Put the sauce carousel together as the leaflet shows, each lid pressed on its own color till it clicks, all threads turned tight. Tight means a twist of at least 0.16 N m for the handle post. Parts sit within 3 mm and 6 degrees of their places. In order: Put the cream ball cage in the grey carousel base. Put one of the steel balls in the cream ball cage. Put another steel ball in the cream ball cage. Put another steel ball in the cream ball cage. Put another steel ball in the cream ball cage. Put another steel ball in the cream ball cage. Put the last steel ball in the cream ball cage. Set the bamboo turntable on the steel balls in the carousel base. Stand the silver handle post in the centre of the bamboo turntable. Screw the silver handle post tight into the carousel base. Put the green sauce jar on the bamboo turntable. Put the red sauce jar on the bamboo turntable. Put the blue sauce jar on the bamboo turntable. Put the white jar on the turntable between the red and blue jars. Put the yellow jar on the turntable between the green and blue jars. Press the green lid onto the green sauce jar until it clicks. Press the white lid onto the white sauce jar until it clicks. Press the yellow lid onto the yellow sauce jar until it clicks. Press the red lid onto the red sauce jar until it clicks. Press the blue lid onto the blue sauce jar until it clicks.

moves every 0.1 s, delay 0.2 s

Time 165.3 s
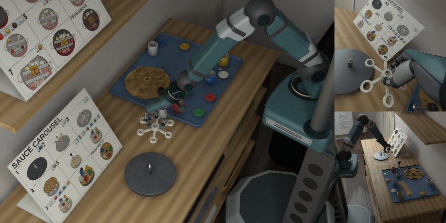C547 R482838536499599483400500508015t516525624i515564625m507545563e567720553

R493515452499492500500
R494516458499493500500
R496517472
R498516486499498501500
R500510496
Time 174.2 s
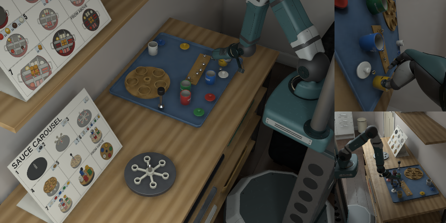C547 R558856660515581556403500526025t515519624i515574625m507543574e588724614

hold
hold
R499509497499498497500t500504500i500495500
R498517495499496495500
R498520496499496496500t500504501i500495500
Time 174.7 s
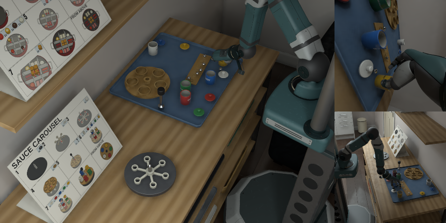C547 R558858660516581557403502525024t515520624i515573625m507543574e587726615

R499519497499498497500t500503501i500495500
R499514498t500504500i500495500
R499509500t500505500i500495500
R500504500t500505500i500494500
Rt500505500i500494500
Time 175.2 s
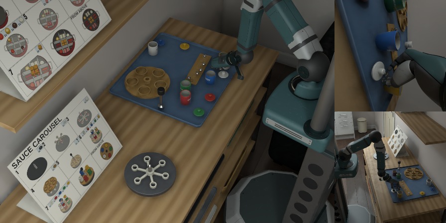C547 R558867659517581556402506521014t515526624i515565626m507543574e583733618

Rt500505500i501494500
Rt500505500i501494500
Rt500505500i501494500
Rt500503499i500497499
Rt501507498i501493497m500500497
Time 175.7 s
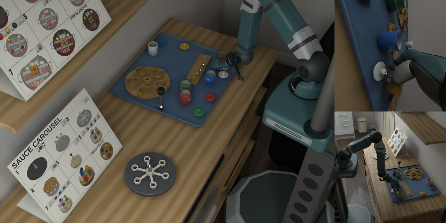C547 R558867658517581556402506521005t515531625i516559626m507543574e583733619

hold
Rt501509498i501491498m500500497
Ri501492498m500500497
R500499500m500500497
R499492499500499500500m500500497
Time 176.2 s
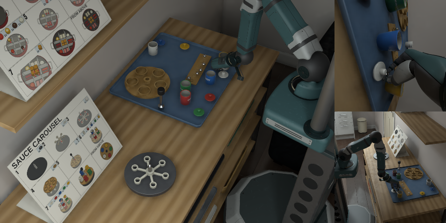C547 R558867658517581556402506521003t515532625i516558626m507543571e583733619

R498482497
R494471489499498500500m500500497
R489465480498497500500
R483465469496495501500
R478470462495493501500m500501498
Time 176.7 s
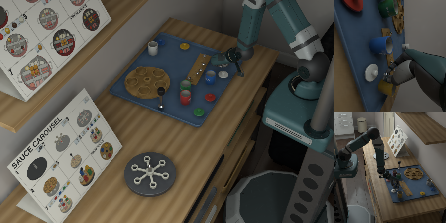C547 R555856654515581556402506518004t515532625i516557626m507544566e586722610

R476475458495492501500
R474479455495492501500
R473483453494492501500
R472485452494491501500
R472487452494491501500
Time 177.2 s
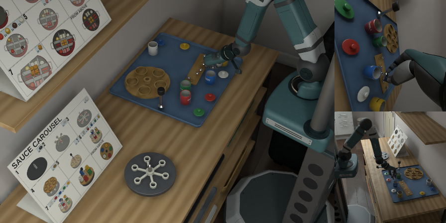C547 R543843632507586550400506504004t515532625i516557626m507545565e588710592

R472489451494491500500
R471491451494491500500
R471492450494491500500
R471493450494492500500
R471494449494492500500
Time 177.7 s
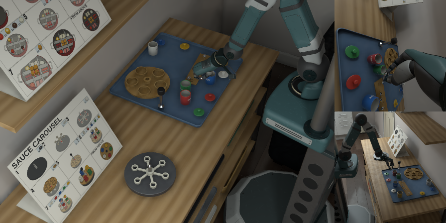C547 R528837607499591542401505487004t515532625i516557626m507545565e588706579

R470495449494493500500
R470496449494493500500
R471498449494494500500
R471499449494494499500
R470499448494495499500
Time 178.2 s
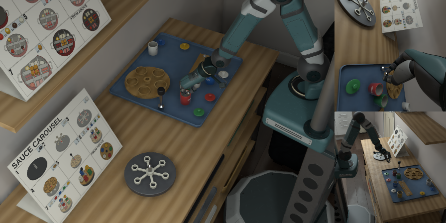C547 R513835581495595532404504474004t515532625i516557626m507545565e585706569

R470500448494496499500
R472501449494496499500
R472502449494497499500
R472503449494497500500
R472505450494498500500
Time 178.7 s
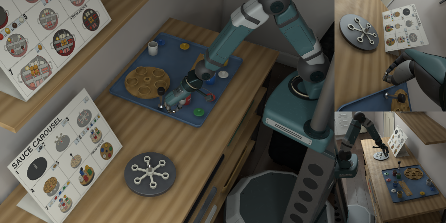C547 R498835555495598522406503466004t515532625i516557626m507545565e578710560

R472506450494499499500
R472507450494499499500
R473509451495499499500
R473511452495500499500
R473513452494500499500
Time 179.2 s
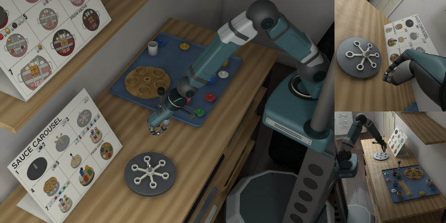C547 R483838529497599512407502463004t515532625i516557626m507545565e568720549

R473516453494501500500
R475521455495501500500
R477526459495501499500
R482531468496501500500
R488534479497501500500
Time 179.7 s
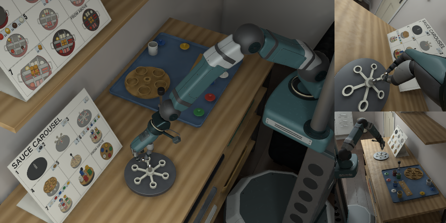C547 R469848505500600503407501464004t515532625i516557626m507545565e557737539

R494529489
R498521496
R500511500
hold
hold
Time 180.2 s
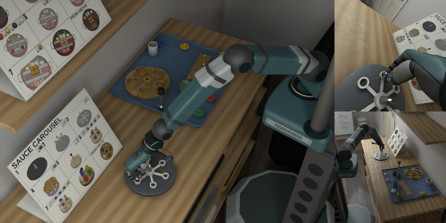C547 R466861498501600500406501465004t515532625i516557626m507545565e552749535

hold
Rt502506498i501494498
R501500500t500502499i500498499
Rt500499500i500501500
Rt500497500i500503500
Rt500495500i500505500
